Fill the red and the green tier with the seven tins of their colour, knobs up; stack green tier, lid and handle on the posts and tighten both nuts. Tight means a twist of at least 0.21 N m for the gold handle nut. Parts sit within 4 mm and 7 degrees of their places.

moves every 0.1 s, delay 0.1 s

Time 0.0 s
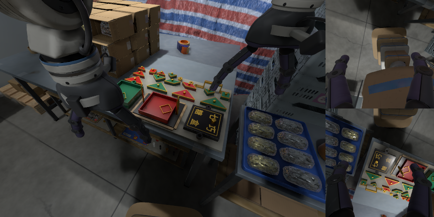C546 R548547311500600499401500511126t500426646i500574647e577478261 L473561288500600500599500490126t500575646i500426647e417484283 E506546

R500499499 L500499499
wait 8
R502499498t500501500i500499500
R513502496t500512500i500488500
R526506494501500500500
R540511491t500511499i500489499
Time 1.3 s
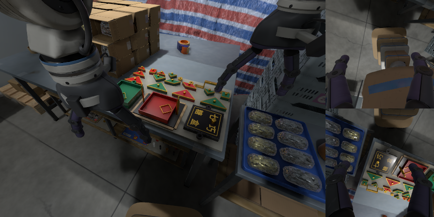C546 R552548311500600499401500511118t500432647i500567647e579478261 L473561288500600500599500490126t500575646i500426647e418484283 E506546

R550513489t500507499i500490499
R554514489t500506500i500489500
R555514489t500505500i500488500e535508485
R553513489t500506500i500488499e530508485
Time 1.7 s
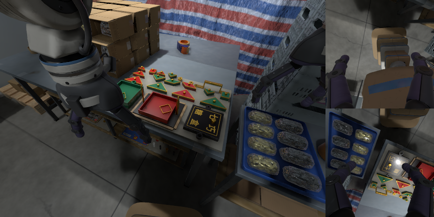C546 R570553307499600500401499511097t500442646i500555646e596481257 L473561288500600500599500490126t500575646i500426647e417484283 E506546

R550512489t500507500i500488495e527509486
R542510491t500508500i500488489e521508490
R531508493t500508500i500487485
R515503496t500508497i500489489
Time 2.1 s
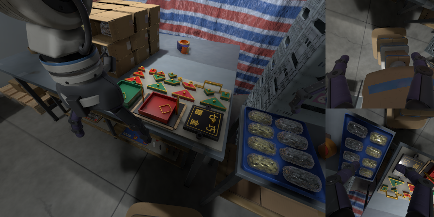C546 R592560303499600500401499510070t500451646i500538639e609485250 L473561289500600500599500490126t500575646i500426647e417484283 E506546

R504500498t500508494i500489494
Rt500508490i500490498
Rt500512487i500494499
Rt500511490i500494500
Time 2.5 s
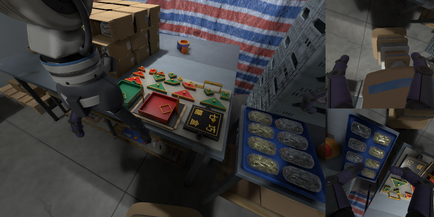C546 R595561302500600500401500510046t500462638i500525631e611486249 L473561289500600500599500490126t500575646i500426647e417484283 E506546

Rt500509494i500495500
R498497499t500506498
Rt500505500
R498497498t500505500
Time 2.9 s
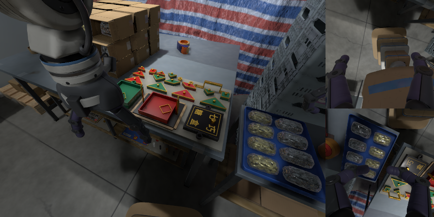C546 R595560303500600500401500511030t500473630i500520631e611486249 L473561289500600500599500490126t500575646i500426647e417484283 E506546

Rt500504499i500498499
Rt500506498i500493497
Rt500500499i500498499
Rt500504498i500494497 B501501501
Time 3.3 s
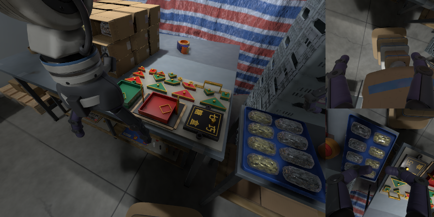C546 R595560302500600500401500511020t500479629i500516629e610486249 L473561289500600500599500490126t500575646i500426647e417484283 E506546

Rt500501501i500504502 B504503502
B509507504
B515511506
B520515509
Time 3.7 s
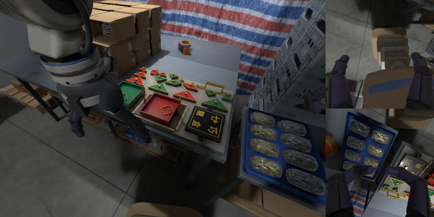C546 R595560303500600500401500511020t500481630i500518630e610486248 L473561289500600500599500490126t500575646i500426647e417484283 E506546

Ri500501500 B525519511
B528522513
R499498499 B532525515
B537529517
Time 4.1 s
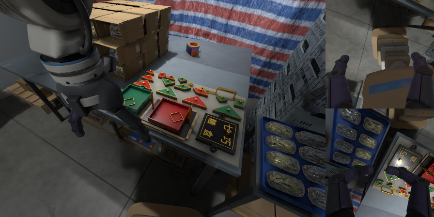C546 R595560303500600500401500511022t500480630i500519631e611486247 L473561289500600500599500490126t500575646i500426647e418484282 E506546

B540532518
B543534519
B545536521
B547537522
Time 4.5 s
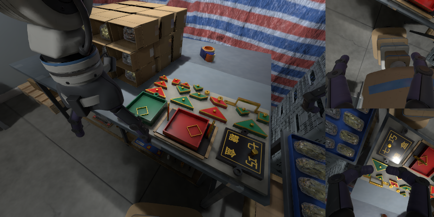C546 R595560303500600500401500511022t500480630i500519631e612486246 L473561289500600500599500490126t500575646i500426647e419484281 E506546

B547537522
B550539522
B550540523
B549539522
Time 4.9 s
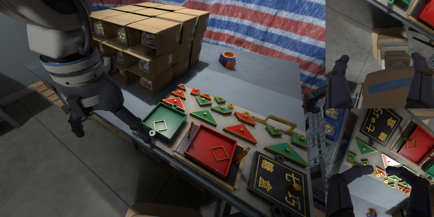C546 R595560302500600500401500511022t500480630i500519631e612486245 L473561289500600500599500490126t500575646i500426647e419484281 E506546

B549539522
B547537522
B545536521
B543534520
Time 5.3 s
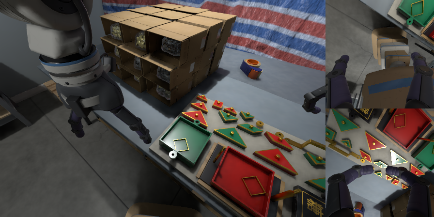C546 R595560302500600500401500511022t500480630i500519631e612486245 L473561288500600500599500490126t500575646i500426647e419484281 E506546

B541532518
B537529517
B534527516
B529523513
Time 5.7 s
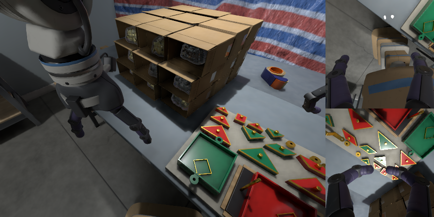C546 R595560302500600500401500511022t500480630i500519631e612486245 L473561288500600500599500490126t500575646i500426647e419484281 E506546

B525519511
B520516509
B516512507
B511508505
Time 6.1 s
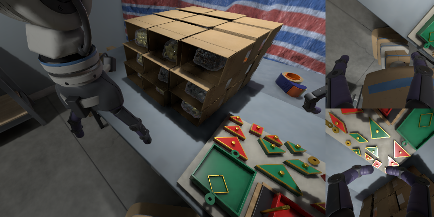C546 R595560302500600500401500511022t500480630i500519631e611486247 L473561288500600500599500490126t500575646i500426647e418484282 E506546

B505504503
hold
hold
hold
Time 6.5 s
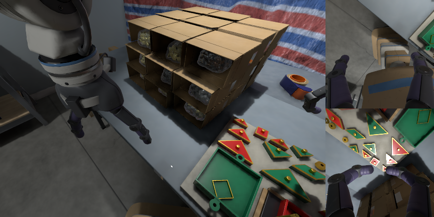C546 R595560302500600500401500511022t500480630i500519631e611486248 L473561288500600500599500490126t500575646i500426647e417484283 E506546

hold
hold
hold
hold
E491502
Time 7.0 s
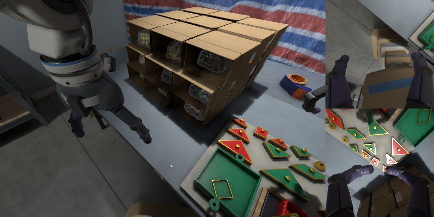C546 R595560302500600500401500511022t500480630i500519631e610486249 L473561288500600500599500490126t500575646i500426647e417484283 E506546

E467506
E433512
E400518
E375523
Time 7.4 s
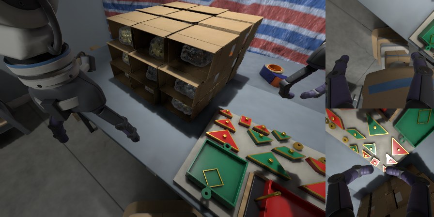C548 R586560313500600500400500499022t500480630i500519631e608485261 L467560285500600500600500501126t500575646i500426647e412484274 E499547

E363526
E366525
E386521
E418515
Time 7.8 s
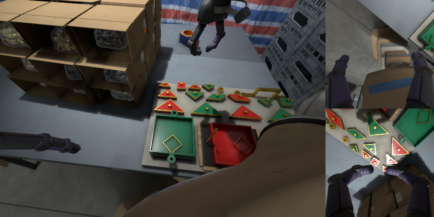C554 R524558349500600500418500443022t500480630i500519631e571483319 L441558259500600500582500557126t500575646i500426647e403482218 E465554

hold
hold
hold
hold
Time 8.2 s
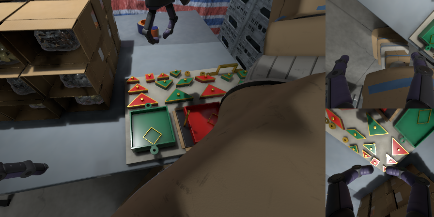C556 R499557352500600500432500426022t500480630i500519631e551482333 L437558246500600500568500574126t500575646i500426647e408481198 E452556

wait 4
R500499499 L500497499
Re498498502 L500495499e497500503
Re498496504 L500493498e495499505
R500499498e499495505 L500491498e496496505
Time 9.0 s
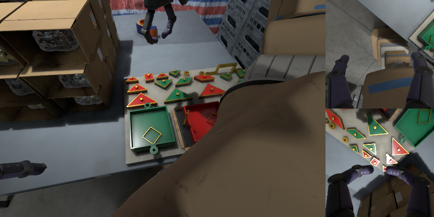C556 R498557352500600500433500426022t500480630i500519631e550483333 L437557246500600500567500574126t500575646i500426647e408481198 E452556

Re499495505 L501490498e498494504
Re499494505 L501488499e498492503
Re499493506 L500486499e498490503
R500499499e498492507 L500484498e498488503
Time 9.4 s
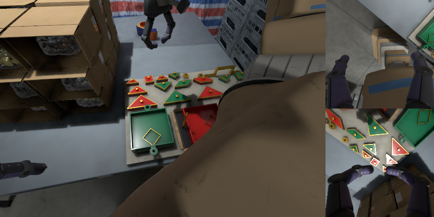C556 R498562353500600500432500426022t500480630i500519631e550485335 L437558246500600500567500574126t500575646i500426647e406483199 E452556

Re498491507 L500482498e498486503
Re498490507 L500481498e499485503
Re498489507 L501480499e499484503
Re497489508 L501478499e499482503
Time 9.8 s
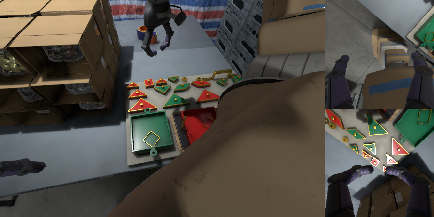C556 R497568353500600500433500426022t500480630i500519631e550487338 L436558247500600500567500574126t500575646i500426647e405483201 E452556

Re497488508 L500477498e499482503
Re496488507 L500477498e499482503
Re496488507 L500476499e500481503
Re496489507 L500477498e500481502
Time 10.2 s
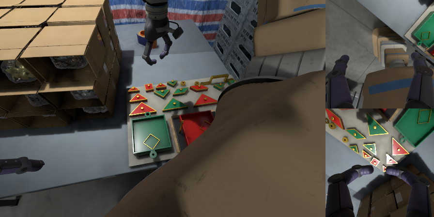C556 R496578354500600500433500426022t500480630i500519631e548492342 L435557247500600500567500574126t500575646i500426647e404485202 E452556

Re496489507 L501476498e500480502
Re495489507 L501476498e500481502
Re495489506 L500476499e500481503
Re495490506 L500477499e500481502
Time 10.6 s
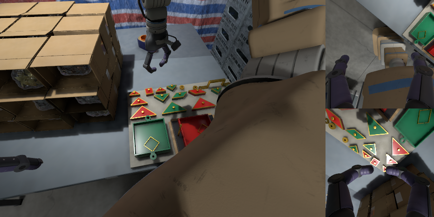C556 R496587354500600500433500426022t500480630i500519631e546496345 L435557248500600500567500574126t500575646i500426647e404486203 E452556

Re494490506 L500478498e500481502
Re494490506 L500478498e499481501
R500498498e494490506 L500479498e499481501
Re494490505 L501480498e500480501
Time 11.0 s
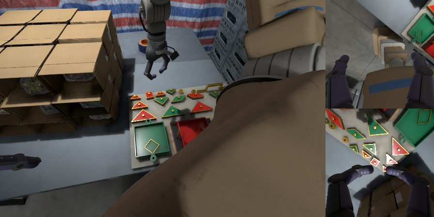C556 R495596355500600500433500426022t500480630i500519631e544500348 L434556248500600500567500574126t500575646i500426647e403486204 E452556

Re493490505 L501481498e499481501
Re493490505 L500483498e498482502
Re494491504 L500485498e498484502
Re495493503 L500486498e499487501
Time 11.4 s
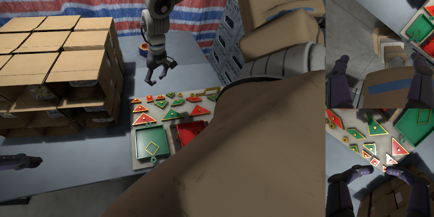C556 R495605355500600500432500426022t500480630i500519631e541505350 L434557248500600500567500574126t500575646i500426647e403487204 E452556

Re496495502 L500488498e500489501
R501497498 L500490498e500492500
L500492498e500493501
L501494498
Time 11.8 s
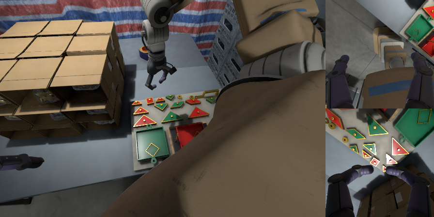C556 R495610355500600500433500426022t500480630i500519631e540507352 L434558249500600500567500574126t500575646i500426647e402487204 E452556

L501496498
R500498499
hold
hold
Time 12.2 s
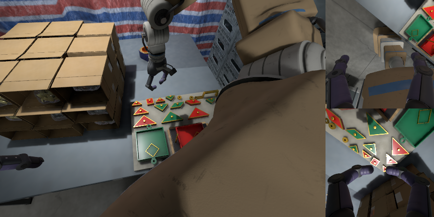C556 R495611355500600500433500426022t500480630i500519631e539508352 L434558249500600500567500574126t500575646i500426647e403487204 E452556

R487508499e486513504
R473519500500499500500e472525506
R461528501500498500500e462537505
R456533502501498500500e461544502
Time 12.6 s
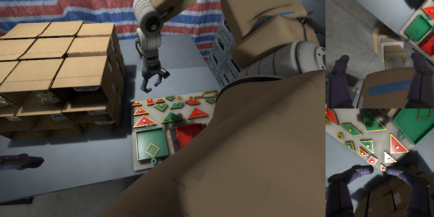C556 R487617356500600500433500426022t500480630i500519631e534513353 L434558249500600500567500574126t500575646i500426647e402488205 E452556

R460538501501498500500
R466540500 L501498498
R474542499501498501500e469540491
R480546499e476542488
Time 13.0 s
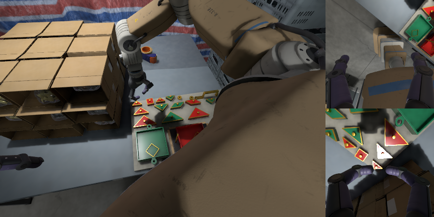C556 R472633356501600499435500424022t500480630i500519631e518529352 L434558249500600500567500574126t500575646i500426647e403487204 E452556

R488550500501498501500e479541487
R494551500
R498545500
R500536499
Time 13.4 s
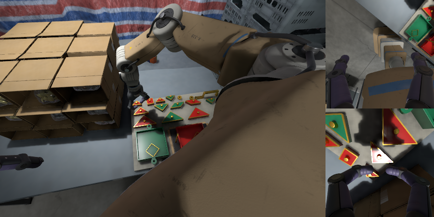C556 R467652357501600499437500422022t500480630i500519631e508546347 L434558249500600500567500574126t500575646i500426647e403487204 E452556

R501520499
hold
hold
R500498499500500501500
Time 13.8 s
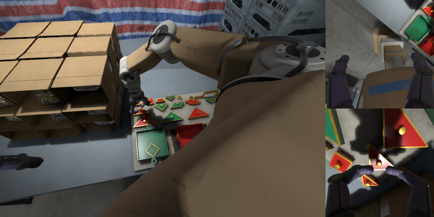C556 R467663357501600500437500422022t500480630i500519631e506555344 L434558249500600500567500574126t500575646i500426647e403487204 E452556

hold
R501499499
R501504499
R502510499
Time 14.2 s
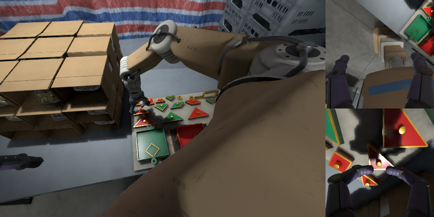C556 R467663357500600500437500422022t500480630i500519631e506555344 L434558249500600500567500574126t500575646i500426647e403487204 E452556

R502512499
R501510499t500505500i500495500
R500506499
Ri500495500
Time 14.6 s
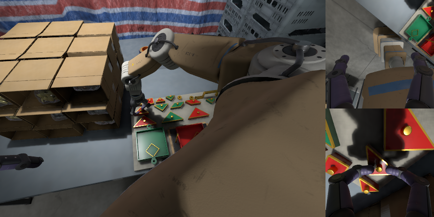C556 R467668357500600500437500422018t500483630i500517631e505559342 L434558249500600500567500574126t500575646i500426647e403487204 E452556

Rt500503500i500495500
Rt500498500i500495500
Ri500495500
Rt500500499i500498499
Rt500504498i500496497
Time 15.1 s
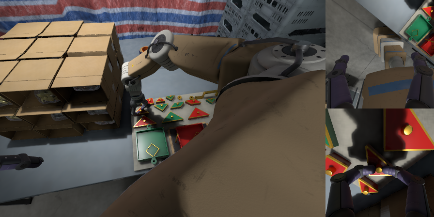C556 R467668357500600500437500422011t500484630i500511631e505560341 L434558249500600500567500574126t500575646i500426647e403487204 E452556

R502496499
R501482499t500503499i500497498
R502468498t500503499i500496498
R508464496500503500500
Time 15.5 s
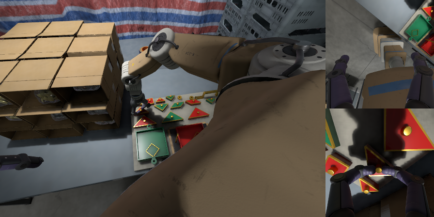C556 R467666357500600500437500422009t500485629i500510630e506557343 L434558249500600500567500574126t500575646i500426647e403487204 E452556

R516468493500507500500t500504499i500495498
R530479488499510500500i500494497
R544488483499513500500t500505498i500492496
R554495480499515500500t500505497i500491495
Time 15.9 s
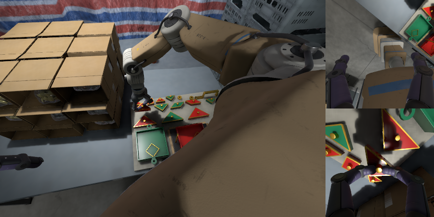C556 R474654354499600501431500428008t500486630i500511630e516548351 L434558249500600500567500574126t500575646i500426647e403487204 E452556

R559497478499515500500t500506497
R563499477499516499500i500490495
R563499476499517499500t500506497
R562499475500516499500
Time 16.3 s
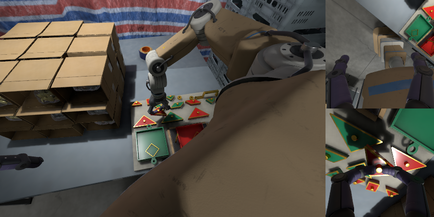C556 R498653346499600500416500445007t500486629i500510630e538547357 L434558249500600500567500574126t500575646i500426647e403487204 E452556

R561499476500516500500e550498497
R561499476499516500500e557501491
R561499476499516500500e560501485
R562500477500516499500e561499480
